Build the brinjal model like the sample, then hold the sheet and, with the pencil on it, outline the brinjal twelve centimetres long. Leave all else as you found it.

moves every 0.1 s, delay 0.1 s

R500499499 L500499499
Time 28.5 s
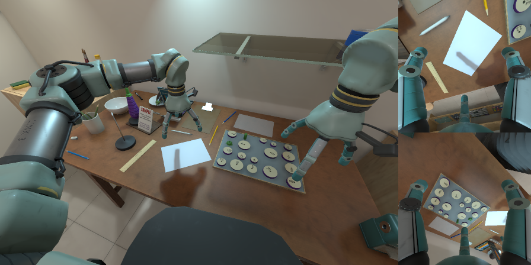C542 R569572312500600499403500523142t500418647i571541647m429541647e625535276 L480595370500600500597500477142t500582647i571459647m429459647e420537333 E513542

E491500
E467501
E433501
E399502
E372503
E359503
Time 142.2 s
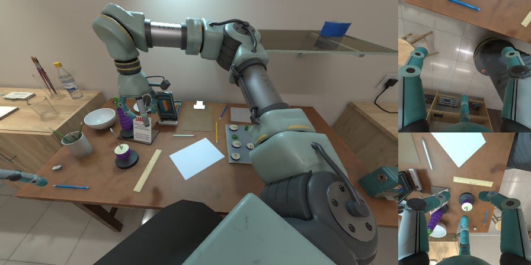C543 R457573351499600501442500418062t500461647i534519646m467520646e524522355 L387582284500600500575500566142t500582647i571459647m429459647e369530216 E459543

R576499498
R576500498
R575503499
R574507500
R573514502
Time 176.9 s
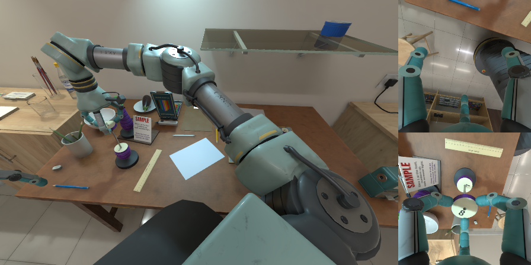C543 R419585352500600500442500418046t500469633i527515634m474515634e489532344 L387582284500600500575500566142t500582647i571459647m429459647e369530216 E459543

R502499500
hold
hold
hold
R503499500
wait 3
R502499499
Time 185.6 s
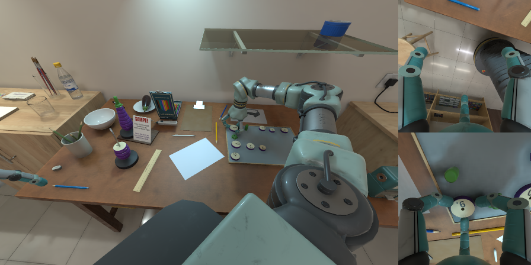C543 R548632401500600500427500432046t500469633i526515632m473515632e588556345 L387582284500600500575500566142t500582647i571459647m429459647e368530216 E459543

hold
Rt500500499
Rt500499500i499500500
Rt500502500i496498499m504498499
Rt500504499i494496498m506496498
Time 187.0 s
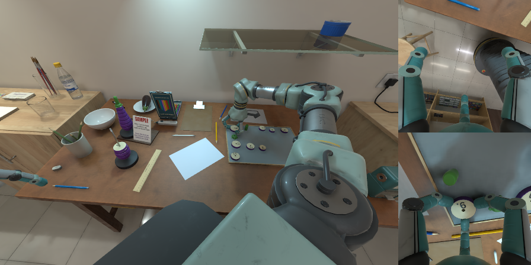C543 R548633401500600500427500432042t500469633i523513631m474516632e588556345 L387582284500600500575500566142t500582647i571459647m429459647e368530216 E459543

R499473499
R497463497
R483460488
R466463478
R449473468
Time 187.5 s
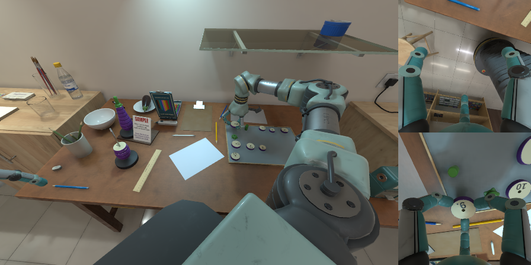C543 R547624400500600500427500432042t500469633i523514631m474516632e589554344 L387582284500600500575500566142t500582647i571459647m429459647e368530216 E459543

R440483463e482495513
R435489461500499500500i496497498m506493497e475496517
R433490461e468496517
R432489462e463497520
R432488464499499500500e457497521
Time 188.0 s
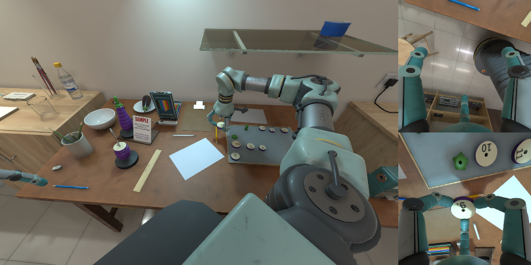C543 R525617388500600500427500431042t500469633i523513631m474515632e583552348 L387582284500600500575500566142t500582647i571459647m429459647e369530216 E459543

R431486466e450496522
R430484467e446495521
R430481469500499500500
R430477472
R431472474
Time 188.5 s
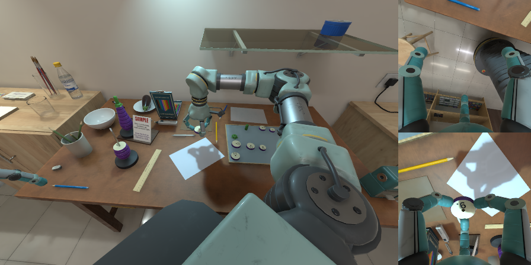C543 R498612375501600500428500430042t500469633i523513631m474515632e565550356 L387582284500600500575500566142t500582647i571459647m429459647e369530216 E459543

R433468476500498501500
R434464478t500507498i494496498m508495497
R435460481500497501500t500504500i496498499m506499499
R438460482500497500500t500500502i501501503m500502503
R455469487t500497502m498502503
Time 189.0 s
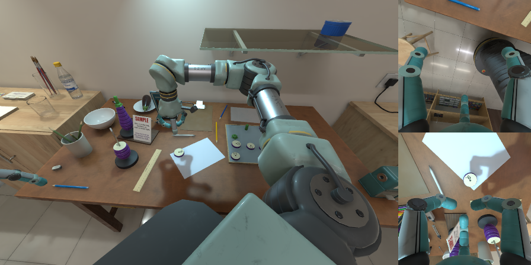C543 R471600366500600500430500429027t500477630i517510629m482510629e541544360 L387582284500600500575500566142t500582647i571459647m429459647e369529216 E459543

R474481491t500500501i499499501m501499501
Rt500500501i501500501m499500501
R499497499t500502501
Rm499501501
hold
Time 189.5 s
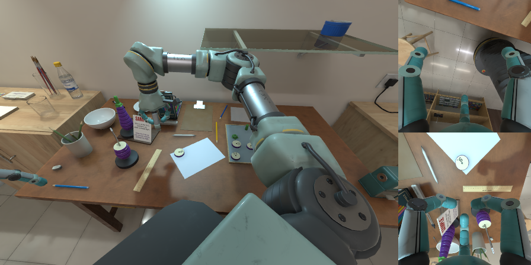C543 R460592363501600500431500428029t500476633i519511632m481511632e530539360 L387582284500600500575500566142t500582647i571459647m429459647e369529216 E459543

hold
R505506498500499500500t500495499i505503500m495503500
R511515498500498500500t500490501i509506502m490506502
R520529497500496500500
R526540496500494500500
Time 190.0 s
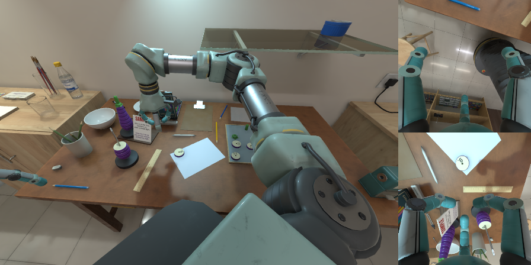C543 R461594363500600500432500427039t500472633i524513633m476514633e531540360 L387582284500600500575500566142t500582647i571459647m429459647e369530216 E459543

R532548496500492500500t500498501
R534552495500492500500
R533553495500492501500i501500500
R529551495500493501500
R521544496
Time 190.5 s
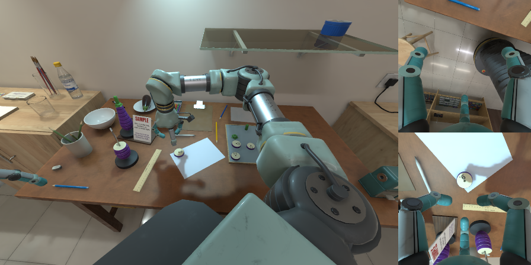C543 R472612362500600500439500421051t500467635i528517634m471517634e542551361 L387582284500600500575500566142t500582647i571459647m429459647e369530216 E459543

R512534498
R505521499
hold
R501503499
hold
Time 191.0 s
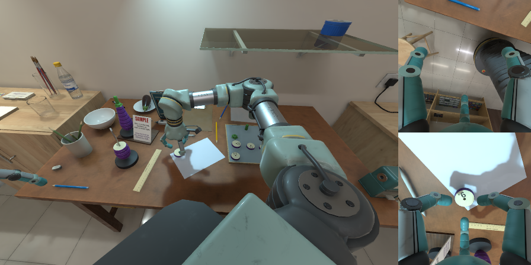C543 R477625361500600500442500419051t500467635i529517634m471517634e547558360 L387582284500600500575500566142t500582647i571459647m429459647e369530216 E459543

hold
hold
R499505499
R499512499
R499518499
R500519499
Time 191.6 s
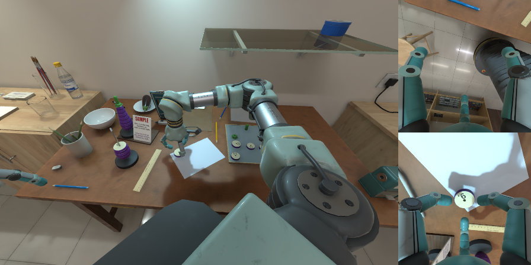C543 R477627361500600500442500419051t500467635i529517634m471517634e547559360 L387582284500600500575500566142t500582647i571459647m429459647e369530216 E459543

R500516499
R500511499
R500506499
hold
hold
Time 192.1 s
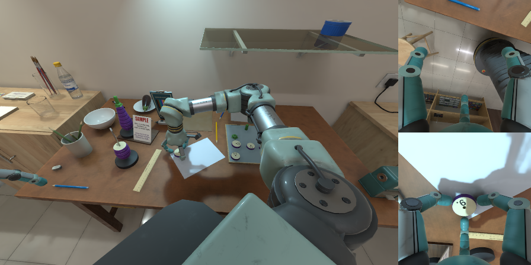C543 R477633361500600500442500419051t500467635i529517634m471517634e546563360 L387582284500600500575500566142t500582647i571459647m429459647e369530216 E459543

Rt500502498i498499498m502499498
Rt500503499i497498499m503498499
Rt500502499i498499499m502499499
Ri498499499m502499499
Rt500500499i500500499m500500499
hold
Ri501501500
R501500499
R501501499t500503500i497498500m503498500
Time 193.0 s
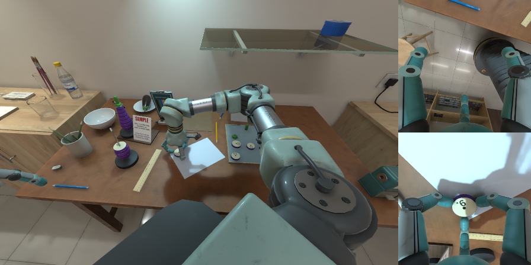C543 R476634361500600500442500419046t500469632i527515632m473515632e546563360 L387582284500600500575500566142t500582647i571459647m429459647e369530216 E459543

Ri496498500m504498500
Rt500503500
Ri499499499m501499499
R500500499t500505498i496497497m504498497
Rt500507497i493496496m507496496
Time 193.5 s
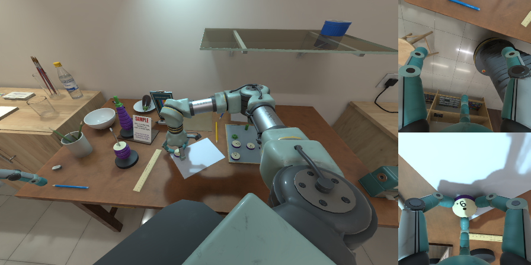C543 R477634361500600500442500419042t500471633i525515632m475514632e546563360 L387582284500600500575500566142t500582647i571459647m429459647e369530216 E459543

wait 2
R501494499
R500488499
R500478499
R497468499
R489456497
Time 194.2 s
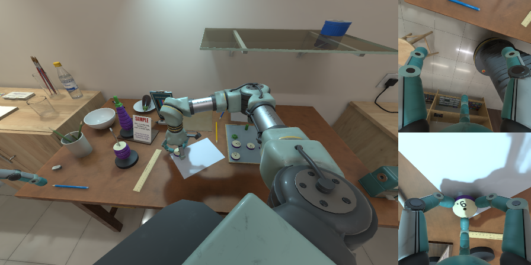C543 R476632361500600500442500419042t500472633i525515632m475515632e547562360 L387582284500600500575500566142t500582647i571459647m429459647e369530216 E459543

R479447495
R469442492500499499500
R464441491
R460441491
R458442492
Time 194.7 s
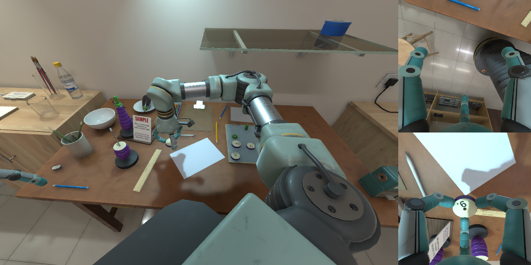C543 R468613360500600500442500418042t500472633i525515632m475515632e539552361 L387582284500600500575500566142t500582647i571459647m429459647e369529216 E459543

R456443491
R455444491
R454446490
R452448490
R449452490
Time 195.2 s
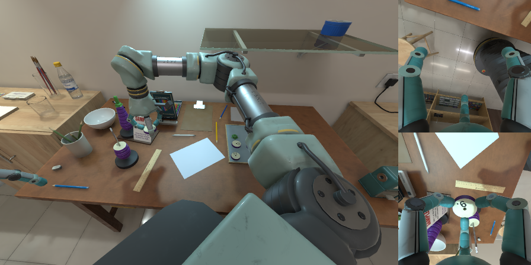C543 R451591357500600500443500418042t500472633i525515632m475515632e521538358 L387582284500600500575500566142t500582647i571459647m429459647e369529216 E459543

R445458489
R442470489
R441483489
R450500492
R463513494
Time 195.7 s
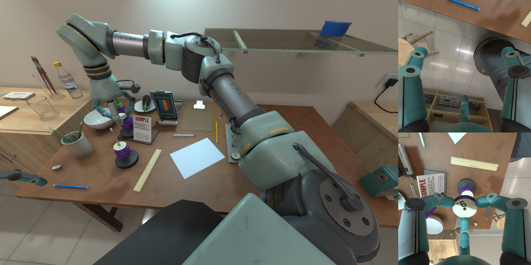C543 R430576353501600499443500418042t500472633i525515632m475515632e499528349 L387582284500600500575500566142t500582647i571459647m429459647e369529216 E459543

R480522497
R491523499
R498517500
R501509499
hold
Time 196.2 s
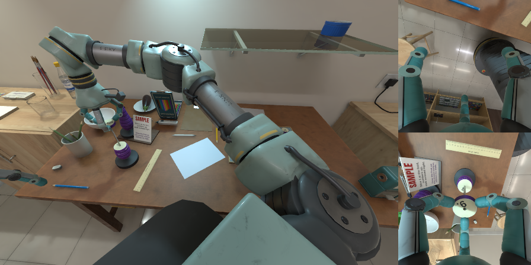C543 R420583352501600500443500418042t500472633i525515632m475515632e490532344 L387582284500600500575500566142t500582647i571459647m429459647e369529216 E459543

hold
hold
R501499500
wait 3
R502499499
hold
R503502500
R503504500
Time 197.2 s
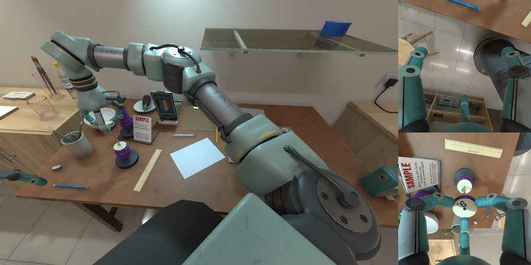C543 R420584352500600500443500418042t500472633i525515632m475515632e490533345 L387582284500600500575500566142t500582647i571459647m429459647e369529216 E459543

R503508500
R502512500t500507496i494495497m507496497
R502521500
R502530500
R502541499
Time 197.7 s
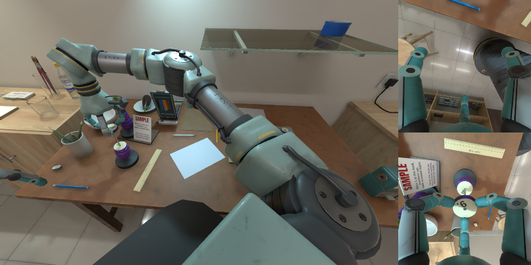C543 R420589352500600500443500418042t500472632i525515632m475515632e490535346 L387582284500600500575500566142t500582647i571459647m429459647e369530216 E459543

R502547499t500505499i494496498m506496498
R501545499t500502501i496499499m503498499
R501537499t500491503i507505503m492505503
R501523499t500487505i511507506m488507506
hold
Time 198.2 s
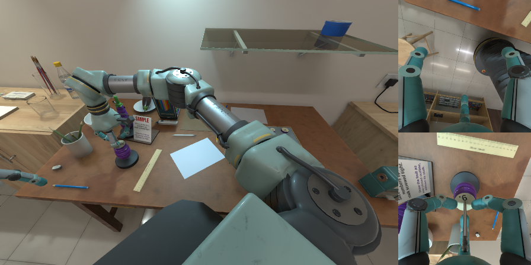C543 R420606352500600500443500418035t500474632i522513631m479513631e491546347 L387582284500600500575500566142t500582647i571459647m429459647e369530216 E459543

hold
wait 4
R503499500
hold
hold
R502499500
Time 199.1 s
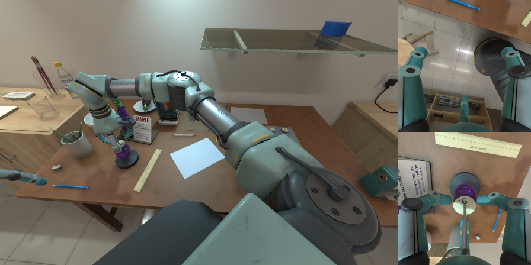C543 R420608352500600500443500418052t500466635i529517635m471517635e491548348 L387582284500600500575500566142t500582647i571459647m429459647e369529216 E459543

hold
hold
R502487500t500503498i499500500m501499500
R503474500t500505497i496498498m504497498
R508455501t500502499i499499500m501499500
R516444501t500502499i497498499m503498499
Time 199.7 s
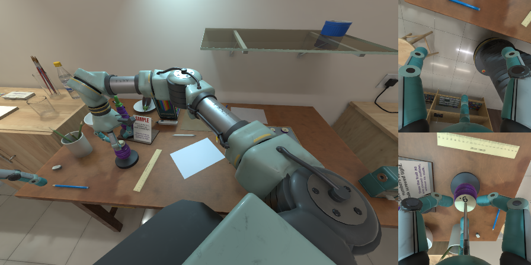C543 R421604352500600500443500418046t500470633i527516634m473516634e491546348 L387582284500600500575500566142t500582647i571459647m429459647e369529216 E459543

R531442503500501500500t500504499i495497498m505497498
R546449505t500504498i494496497m506497497
R561469507500502500500t500497501i503501499m498502499
R570488509500502500500t500495501i505503500m497503499
R573507509500502500500t500496501
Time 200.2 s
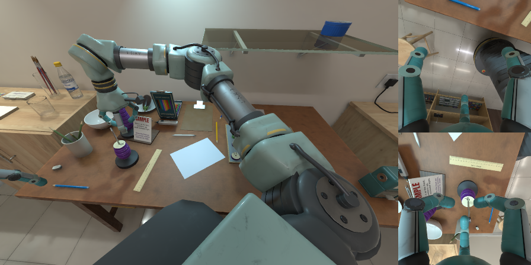C543 R435586354500600500442500419042t500470632i525514632m475514632e503534352 L387582284500600500575500566142t500582647i571459647m429459647e369530216 E459543

R573518509499502500500m498501500
R572525508499502500500
R571528509499502500500
R571529508500502499500
R571528508500503499500
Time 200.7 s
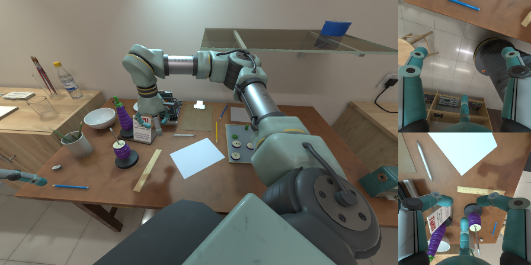C543 R463594358499600500439500421048t500468633i528516633m473516632e531539360 L387582284500600500575500566142t500582647i571459647m429459647e369530216 E459543

R571525509500504499500
R572521510500505500500
R573517512500507500500
R574514512500508500500
R575512513500508499500
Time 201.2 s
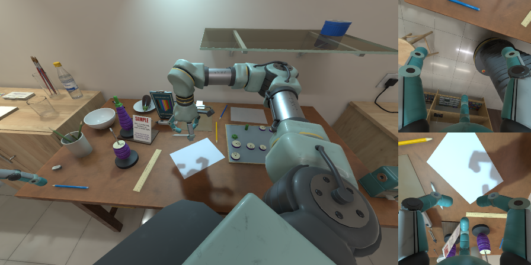C543 R491603362499600500434500425048t500468633i528516633m473516632e559546358 L387582284500600500575500566142t500582647i571459647m429459647e369530216 E459543

R575511513500508499500
R575511513500508499500
R574512513500508500500
R573515513500507500500
R571520514500507500500
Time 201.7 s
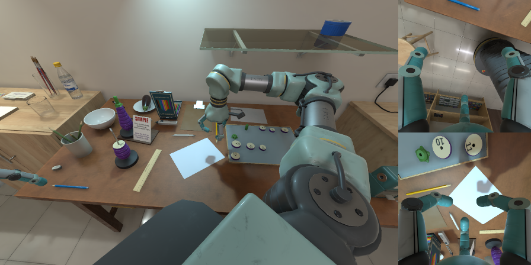C543 R520608368500600500426500432048t500468633i528516633m473516632e585550348 L387582284500600500575500566142t500582647i571459647m429459647e369530216 E459543

R567526513500507499500
R561532512500507499500
R545533508
R529531505
R514521501
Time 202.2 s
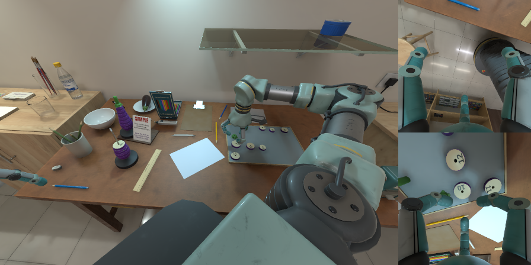C543 R543620373500600500421500439048t500468633i528516633m473516632e601552335 L387582284500600500575500566142t500582647i571459647m429459647e368530216 E459543

R506512500
hold
R500500499
hold
hold
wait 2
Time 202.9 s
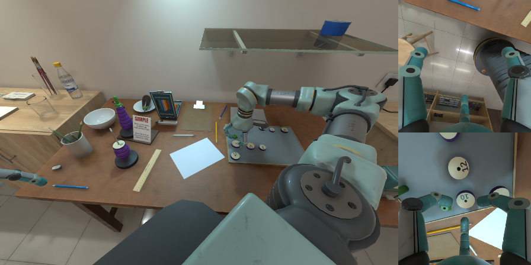C543 R546624373500600500421500439048t500468633i528516633m473516632e603553333 L387582284500600500575500566142t500582647i571459647m429459647e369530216 E459543

R498498498
hold
hold
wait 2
R499506498500498500500
R498513498500495500500
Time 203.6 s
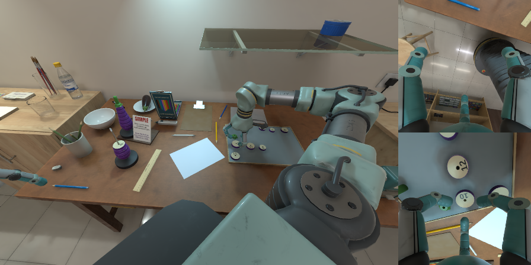C543 R545624373500600500421500439048t500468633i528516633m473516632e603553334 L387582284500600500575500566142t500582647i571459647m429459647e369530216 E459543

R497519498
R498520498t500503500i498499500m502499500
R500514499t500502500i497498499m503498499
R502508499t500502500i498499500m502499500
R503502499t500500499i498499499m502499499
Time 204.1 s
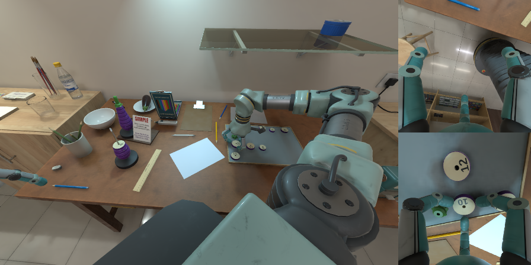C543 R545631373500600500423500436044t500470633i526515632m475515632e601554335 L387582284500600500575500566142t500582647i571459647m429459647e369530216 E459543

R504500498t500501500i500500501m500500501
R503501498t500502499i497498499m502499499
R501503498t500500501i500500501m499500501
R500503499
hold
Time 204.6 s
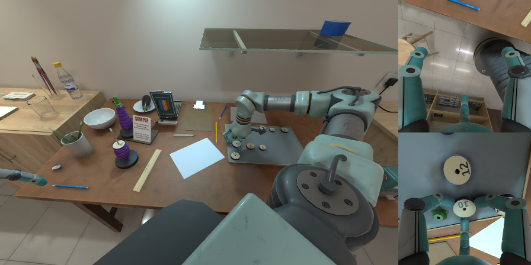C543 R546632373500600500423500436042t500471633i525514632m475514632e602554334 L387582284500600500575500566142t500582647i571459647m429459647e369530216 E459543

R500500499
Rt500505500i497498500m503498500
Rt500506500i496498500m504498500
Rt500501500i499500500m501500500
Rt500501498i497498498m503498498
Rt500503497i494496496m506496496
Rt500505497i492495496m508495496
Ri493496497m507496497
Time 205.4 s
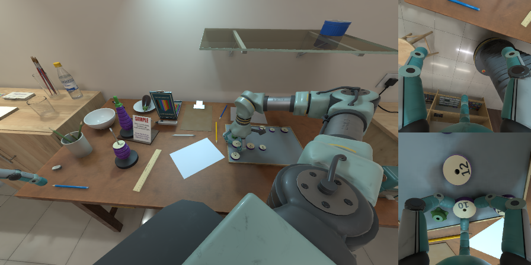C543 R546633373500600500423500436039t500472632i524514632m476514632e602554335 L387582284500600500575500566142t500582647i571459647m429459647e369530216 E459543

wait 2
R500494499
R500487499
R500475499
R498465498
R486457496500498500500
R471454492500496500500
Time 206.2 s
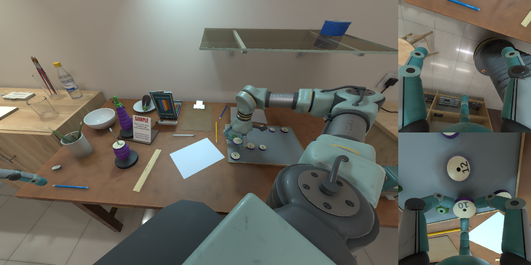C543 R545626373500600500423500436039t500472632i524514632m476514632e602553334 L387582284500600500575500566142t500582647i571459647m429459647e368530216 E459543

R454458489500494500500
R442465485500493500500e465494530 Le500501501
R435473483500494500500e456492535
R432477482500494500500
R431480482500494500500
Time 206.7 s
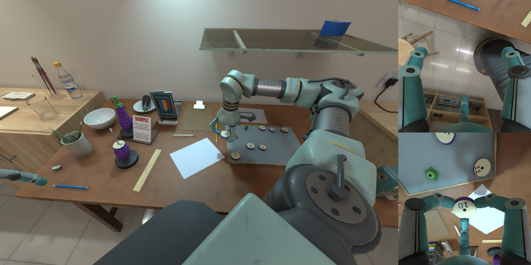C543 R526612368500600500429500430039t500472632i524514632m476514632e594552341 L387582284500600500575500566142t500582647i571459647m429459647e369530216 E459543

R430482481500495500500
R429483480500495500500
R429483480500495501500
R430482480500495501500
R431481480500495501500e431489519
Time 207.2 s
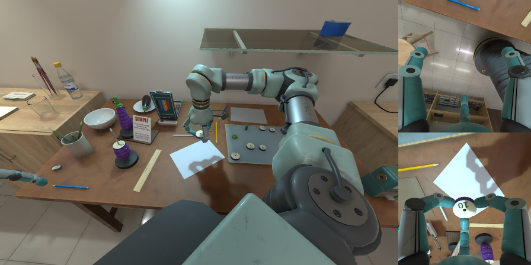C543 R499606361500600500434500425039t500472632i524514632m476514632e572549354 L387582284500600500575500566142t500582647i571459647m429459647e369530216 E459543

R431480480500495500500e429486515
R431478481500495500500
R432474484500496500500
R433470487500497501500
R436465491500497501500
